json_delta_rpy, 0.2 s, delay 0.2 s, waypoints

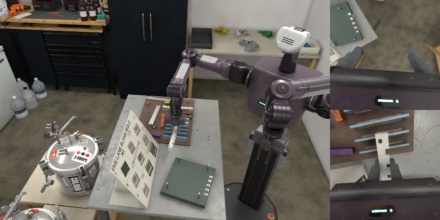R 361 -422 101, -1 -1 -100, -46 89 0, 21. L 511 122 404, 0 0 -100, 0 100 0, 110. Base. Camera 1259 277 1162, -59 -51 -62, -65 76 -1

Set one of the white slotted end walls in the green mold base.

{"right": {"position": {"x": 126.7, "y": 126.8, "z": 4.8}, "rotation": {"roll": 0.1, "pitch": -0.2, "yaw": -2.5}, "grip": 0.00}, "left": {"position": {"x": 0.1, "y": -0.4, "z": -0.1}, "rotation": {"roll": -0.1, "pitch": 0.0, "yaw": 0.0}}, "base": {"forward": -0.3, "left": -0.2, "turn_left": 0.1}}
